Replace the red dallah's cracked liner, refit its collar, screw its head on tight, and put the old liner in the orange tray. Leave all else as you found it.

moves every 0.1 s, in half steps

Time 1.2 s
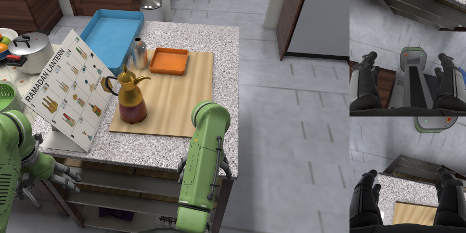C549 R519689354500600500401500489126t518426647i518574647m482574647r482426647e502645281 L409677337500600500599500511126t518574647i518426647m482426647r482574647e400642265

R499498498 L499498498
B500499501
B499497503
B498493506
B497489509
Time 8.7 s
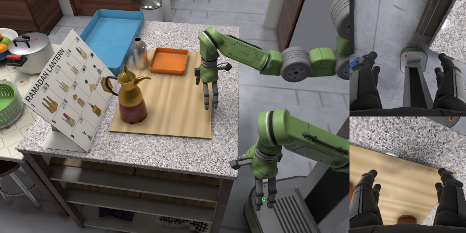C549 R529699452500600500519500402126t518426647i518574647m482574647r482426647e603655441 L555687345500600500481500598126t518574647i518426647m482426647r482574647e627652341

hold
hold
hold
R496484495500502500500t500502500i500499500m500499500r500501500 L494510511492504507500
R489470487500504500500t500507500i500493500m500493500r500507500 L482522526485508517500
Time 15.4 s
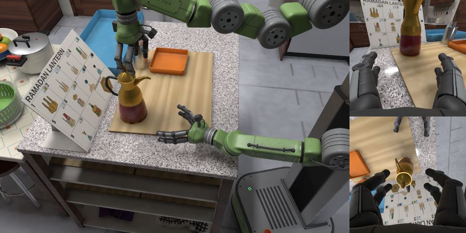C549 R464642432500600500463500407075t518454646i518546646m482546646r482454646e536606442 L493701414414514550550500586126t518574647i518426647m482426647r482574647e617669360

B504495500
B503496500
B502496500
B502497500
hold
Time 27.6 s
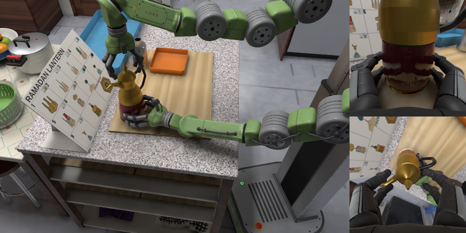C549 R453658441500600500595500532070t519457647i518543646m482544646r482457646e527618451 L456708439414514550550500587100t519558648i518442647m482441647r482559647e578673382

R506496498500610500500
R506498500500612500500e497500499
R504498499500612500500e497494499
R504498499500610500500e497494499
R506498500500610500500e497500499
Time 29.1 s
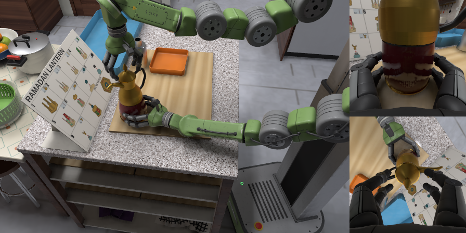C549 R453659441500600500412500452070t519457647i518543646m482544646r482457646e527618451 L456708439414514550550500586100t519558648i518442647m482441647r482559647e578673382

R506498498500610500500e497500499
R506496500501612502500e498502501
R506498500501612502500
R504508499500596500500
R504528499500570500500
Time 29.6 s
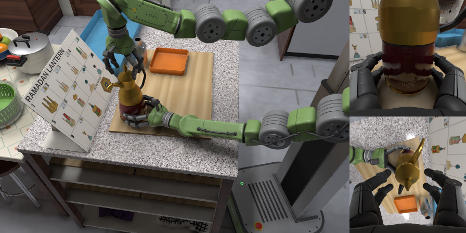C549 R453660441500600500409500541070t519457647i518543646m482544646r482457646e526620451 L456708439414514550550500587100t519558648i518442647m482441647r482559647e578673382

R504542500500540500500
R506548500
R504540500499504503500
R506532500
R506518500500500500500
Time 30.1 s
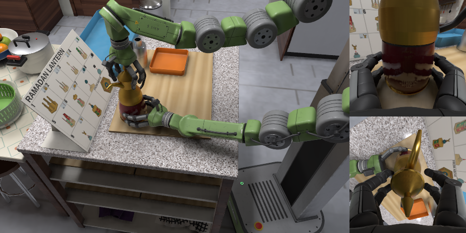C549 R453670441500600500414500552070t519457647i518543646m482544646r482457646e527630451 L456708439414514550550500587100t519558648i518442647m482441647r482559647e578673382

R506506498
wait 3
R504498500
Rt500503500i500497500m500497500r500503500
Rt500508500i500491500m500491500r500509500
Rt500512500i500488500m500488500r500512500
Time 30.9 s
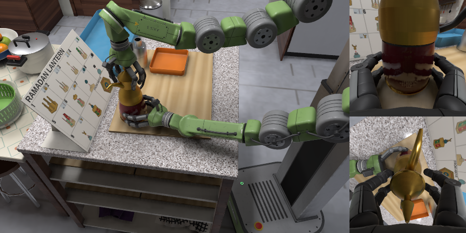C549 R453671441500600500414500551064t519461647i518540646m482541646r482460646e527630451 L456708439414514550550500587100t519558648i518442647m482441647r482559647e578673382

Rt500512500i500488500m500488500r500512500
Rt500512500i500488500m500488500r500512500
Rt500505500i500489500m500489500r500511500
Rt500505499i500493499m500493499r500506499
Rt500517494i500477492m500476492r500523492
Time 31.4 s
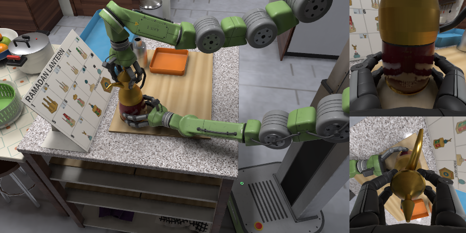C549 R453671441500600500414500551039t519472647i518527647m482528647r482472647e527630451 L456708439414514550550500586100t519558648i518442647m482441647r482559647e578673382

Rt500529487i500462481m500461481r500538481
Rt500531485i500458478m500457477r500542478
Rt499529487r500540479
Rt499527488r500539480
R506496498500496500500
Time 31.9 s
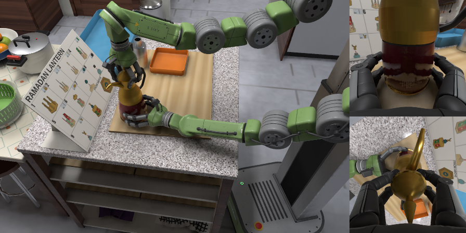C549 R453671441500600501414499551033t519476645i518526646m482527646r482475645e527631451 L455708439414514550550500586100t519558648i518442647m482441647r482559647e578673382

R506494498500472500500
R506494498499444498500
R506494498499418498500 L502498499
R506494498499402498500
R506494498499392498500e501474502
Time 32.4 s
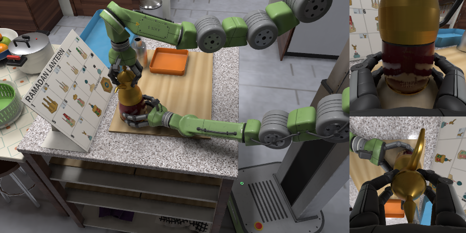C549 R453671441499600501400499500033t519476645i518526646m482527646r482475645e528629451 L455708439414514550550500587100t519558648i518442647m482441647r482559647e578673382

R506494500499390498500
R506494500499390498500 Li501553491m501555492r501442490
R506494498501392497500 Li501553491m501555492r501442490
R506494498501392497500e500466500 Li501553491m501555492r501442490
R506494498502390499500 Li501553491m501555492r501442490
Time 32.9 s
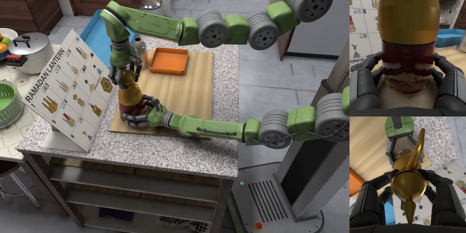C549 R453671441499600500443499418033t519476645i518526646m482527646r482475645e529624451 L455708439414514550550499587100t519558648i518442647m482441647r482559647e577672382

R506494500502390499500 Li501553491m501555492r501441490
R506494500502392499500e496482500 Li501553491m501555492r501441490
R504494500502392499500e493492498 Li501553491m501555492r501441490
R504494499502390499500 Li501553491m501555492r501441490
R506494498503390501500e495492498 Li501553491m501555492r501442490
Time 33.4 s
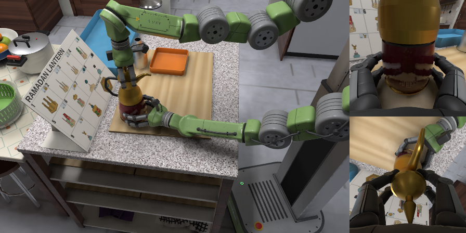C549 R453671441500600499536499407033t519476645i518526646m482527646r482475645e529621452 L455708439414514550550499587100t519558648i518442647m482441647r482559647e577672382

R506494498503390501500e497498497 Lt499468499i501553492m501555493r501442491
R504494500503390501500e495502498 Li501553492m501555492r501441490
R504496499503390501500 Li501553492m501554492r501441490
R504496499503390501500e497500497 Li501553492m501554492r501441490
R504494499501390502500 Li501553491m501554492r501441490
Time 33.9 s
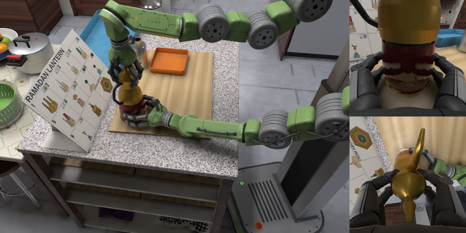C549 R453671441501600500597499478033t519476645i518526646m482527646r482475645e529620451 L456708439414514550550500587100t518558648i518442647m482441647r482559647e578673382

R504494499501390502500e497504499 Li501553492m501554492r501441490
R504494499501390502500 Li501553492m501554493r501441491
R504494499501390504500e499502498 Li501553492m501554493r501441491
R504494499499392503500e500504500 Li501553492m501554492r501441490
R504492499499392503500e498504501 Li501553492m501554492r501441490
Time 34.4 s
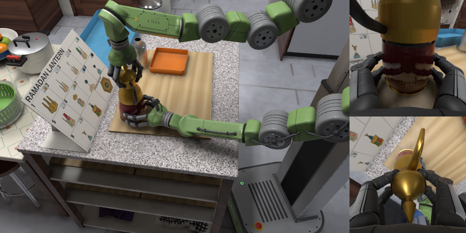C549 R453670441501600500573499568033t519476645i518526646m482527646r482475645e529620451 L455708439414514550550500587100t518558648i518442647m482441647r482559647e578673382

R504492499499390503500e498500501 Li501553492m501554492r501441490
R504492499499390503500t499526489i501458477e497500499 Li501553492m501554492r501441490
R506490498499394503500e498496501 L504498499i501553492m501554492r501441490
R506490498498406501500e498492501 Li501553492m501554492r501441490
R506490498498424501500e496498500
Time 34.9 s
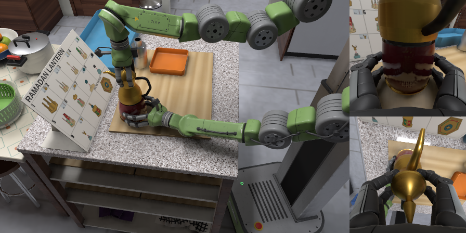C549 R453670441500600501489499599033t519476645i518526646m482527646r482475645e529620451 L455708439414514550550501587100t518558648i518442647m482441647r482559647e578673382

R504490499498456501500e494502500
hold
R506498498
hold
hold
R504484499m501457477r501539481
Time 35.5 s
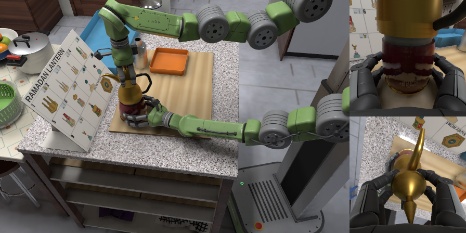C549 R453669441500600500470500595033t519476645i518526646m482527646r482475645e529620451 L455708439414514550550500587100t518558648i518442647m482441647r482559647e578673382

R504466499
R506444498
R510430503
R524430523500504500500e509468512
R542444548500510500500e525490525
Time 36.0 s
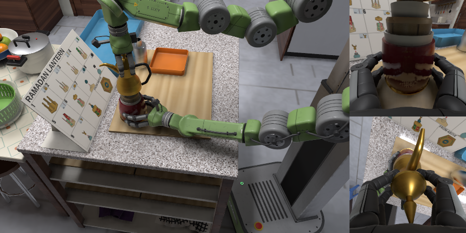C549 R454656443500600500471500596033t519476645i518526646m482527646r482475645e530612452 L455708439414514550550500587100t518558648i518442647m482441647r482559647e578673382

R560474567500516500500
R568500574500520500500
R566534575501524497500
R559558567501526497500
R553576559501524497500
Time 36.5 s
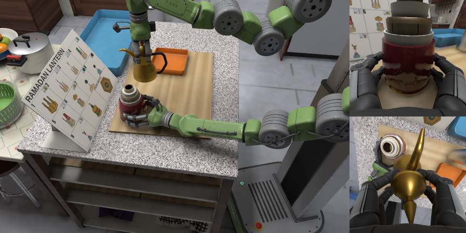C549 R469659460499600500489500599033t519476645i518526646m482527646r482475645e543621461 L455708439414514550550500587100t518558648i518442647m482441647r482559647e577673382

R549582554501520497500
R548584552501516497500e543560522
R546584551500512500500e547550520
R542584546500510500500e541550518
R536584537502508499500e533552513
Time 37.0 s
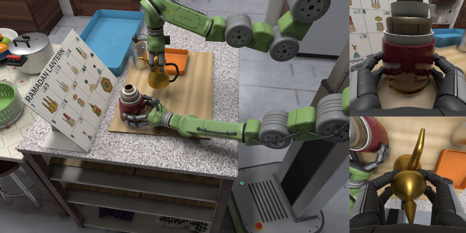C549 R480681474499600500503500600033t519476645i518526646m482527646r482475645e556637466 L456708439414514550550500587100t518558648i518442647m482441647r482559647e577673382

R524574523
R514560509
R505540502500500500500
R504526499
Rt499525490i501458477m501457476r501539480
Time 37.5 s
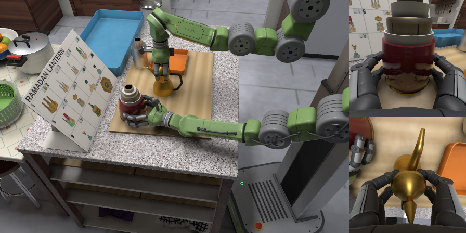C549 R483696477500600500505500600033t519476645i518526646m482527646r482475645e559646467 L455708440414514550550500586100t518558648i518442647m482441647r482559647e577673382

hold
R504500499
hold
Rt499520493i501467485m501466484r501531487
Rt500507498i500488496m500487496r500511497
Rt500499500i500500501m500500501r500500501
Rt500499500i500501500m500501500r500499500
Rt500499500i500501500m500501500r500499500
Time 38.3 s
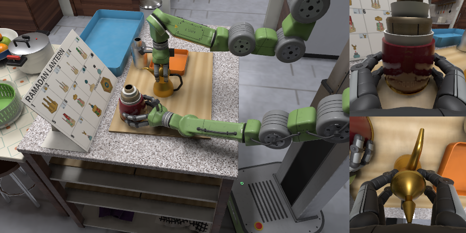C549 R483696477500600500504500600038t519474645i518527646m482529646r482473646e559646467 L456708439414514550550500586100t518558648i518442647m482441647r482559647e577673382

Rt500499500i500502500m500502500r500499500
Rt500495500i500506500m500505500r500495500
Rt499487501i500513500m500513500r500487501
Rt499484501i500515500m500514500r500485501
Rt499489500i500510500m500509500r500489500
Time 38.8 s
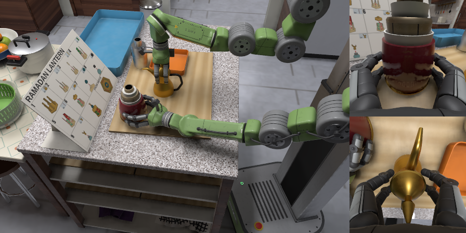C549 R484696477500600500504500600061t519461646i518539646m482539646r482462647e559646467 L456708440414514550550500586100t518558648i518442647m482441647r482559647e577673382

Rt500496500i500504500r500495500
hold
R504494499
R504478499
R502456499
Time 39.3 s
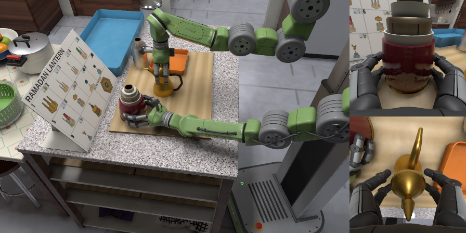C549 R484695477500600500504500600069t519457646i518543646m482543646r482457647e560645467 L455708440414514550550500586100t518558648i518442647m482441647r482559647e577673382

R502430499
R501410497
R501398497
R495396493e477438501
R475410480e457442495
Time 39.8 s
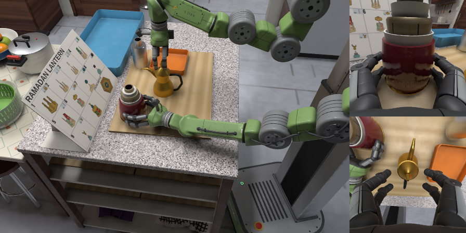C549 R483673477500600500504500600069t519457646i518543646m482543646r482457647e557632467 L456708440414514550550500586100t518558648i518442647m482441647r482559647e577673382

R452432459
R438470436
R436502418
R438520406
R441520403
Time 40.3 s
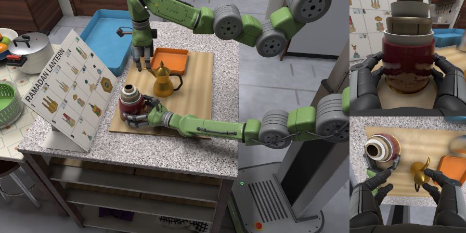C549 R467666461501600501504499600069t519457646i518543646m482543646r482457647e541625461 L456708440414514550550500586100t518558648i518442647m482441647r482559647e577673382

R443516404
R445514410
R456512431
R469510454
R487506477
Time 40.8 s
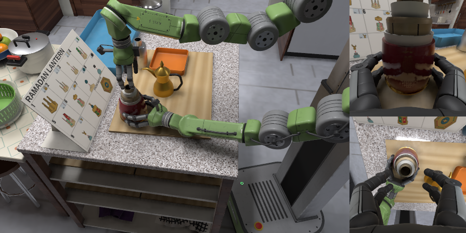C549 R454670442501600501504499600069t519457646i518543646m482543646r482457647e529622451 L455708440414514550550500586100t518558648i518442647m482441647r482559647e578673382

R497502493
hold
hold
R504512499t500503500i500497500m500497500r500503500
R502524499t500509500i500491500m500491500r500508500
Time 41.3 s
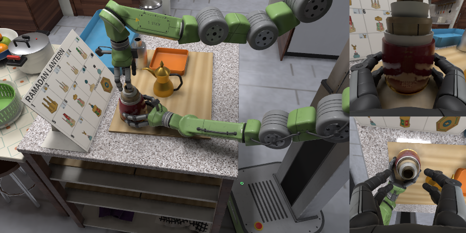C549 R453671441500600500504500600069t519458646i518542646m482542646r482457647e529623451 L456708440414514550550500586100t518558648i518442647m482441647r482559647e577673382

R503532501t500512500i500488500m500488500r500512500
R503530501t500511500i500488500m500488500r500512500
R504528500t500504499i500494499m500494499r500507499
R504522499t500515496i500479494m500479494r500521494
R504512499t500502500i500498500m500498500r500502500
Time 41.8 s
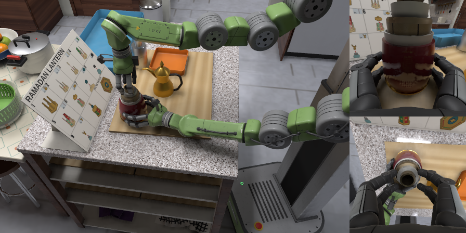C549 R453679441500600500504500600037t519473645i518526645m482526645r482474645e529628451 L456708440414514550550500586100t518558648i518442647m482441647r482559647e577673382

R506504498t500509498i500487497m500487497r500513497
Rt500494502i500508503m500508503r500493503
Rr500494502
Rt500499502i500502502m500502502r500498502
Ri500497501m500497501r500503501
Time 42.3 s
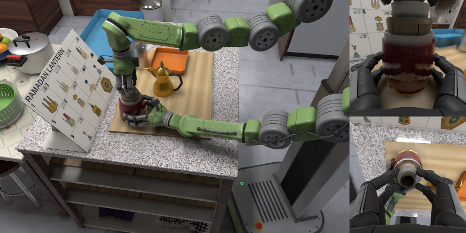C549 R453680441500600500504500600036t519473646i518526646m482525646r482475646e529628451 L456708440414514550550500586100t518558648i518442647m482441647r482559647e577673382

Rt500504500
Rt500505500i500499500m500496500r500501500
Rt500505500i500501500m500501500r500500499
R504500499t500504500
Rt500504500
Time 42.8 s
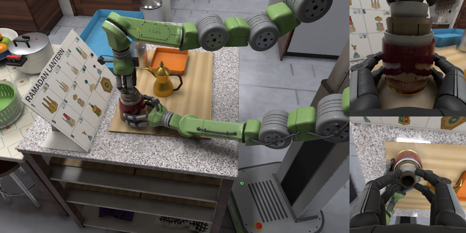C549 R453680441500600500504500600026t519481646i518524647m482523646r482477646e529628451 L456708440414514550550500586100t518558648i518442647m482441647r482559647e577673382

Rt500504500 Lt500469499r500440490
Rt500504500
Rt500504500
Rt500504500
Rt500504500
Rt500502499i500494498m500495499r500504499
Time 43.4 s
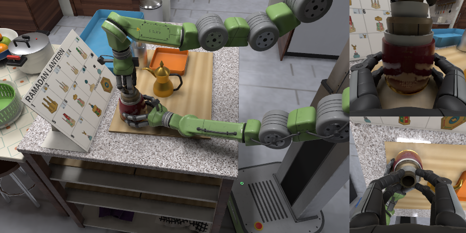C549 R453679441500600500504500600021t519487647i518524647m482524646r482477646e529628451 L456708440414514550550500586100t518558648i518442647m482441647r482559647e577673382

Rt500506497i500486496m500487497r500512497
Rt500511494i500479493m500481493r500519494
Rt500511495m500484494
Rt500505498i500496499m500491497r500505498
Ri500499499
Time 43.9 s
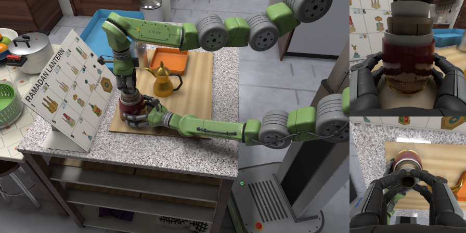C549 R453680441500600500504500600006t519491645i518513644m482517645r482485644e529629451 L455708440414514550550500586100t518558648i518442647m482441647r482559647e577673382

hold
Rr500506498
R504494499
R504478499
R504458499
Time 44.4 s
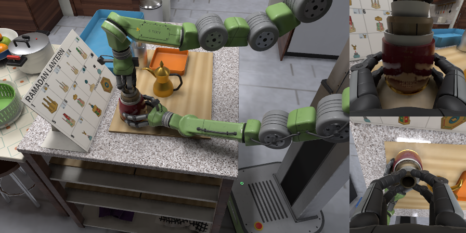C549 R453679441500600500504500600007t519490645i518514644m482517645r482484644e529628451 L455708440414514550550500586100t518558648i518442647m482441647r482559647e578673382

R504430499t499506498i500495499m500489496r500508498
R506412500t499507497i500493498m500487495r500510497
R506404500t499508496i500491497m500485494r500511495
R504406505
R499418526500502500500
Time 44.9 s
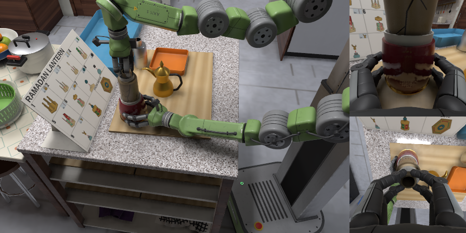C549 R453659442500600500504500600006t519491644i518513644m482517645r482485644e528614451 L456708439414514550550500586100t518558648i518442647m482441647r482559647e578673382

R497436553r500510496e487456527
R493460582500504500500
R491484598500506500500
R492518600500506500500
R495550586500506500500
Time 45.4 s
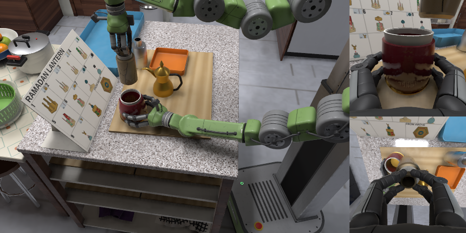C549 R450651462500600500508500600006t519491644i518513644m482517645r482485644e526608462 L456708440414514550550500586100t518558648i518442647m482441647r482559647e578673382

R498578561502506499500
R501590540
R504592522501502502500
R504584511501502502500
R503564503
